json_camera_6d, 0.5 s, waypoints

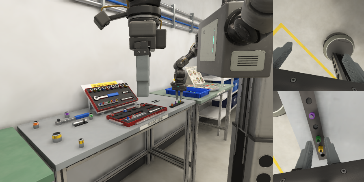R 360 64 1389, 2 98 19, -74 -11 67, 26. L 17 -12 356, 2 98 18, 9 -18 98, 110. Base. Camera 1255, -2 -98 -18
{"right": {"position": [0.360, 0.064, 1.389], "rotation": [-0.675, 0.148, -0.723, -0.737, -0.113, 0.666], "gripper": 0.026}, "left": {"position": [0.017, -0.012, 0.356], "rotation": [-0.996, 0.002, 0.091, 0.089, -0.185, 0.979], "gripper": 0.110}, "base": [0.000, 0.000, 0.000]}

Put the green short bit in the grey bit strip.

{"right": {"position": [0.361, 0.085, 1.392], "rotation": [-0.677, 0.153, -0.720, -0.736, -0.113, 0.668], "gripper": 0.026}, "left": {"position": [0.017, -0.012, 0.355], "rotation": [-0.996, 0.003, 0.091, 0.089, -0.185, 0.979], "gripper": 0.110}, "base": [0.000, 0.000, 0.000]}
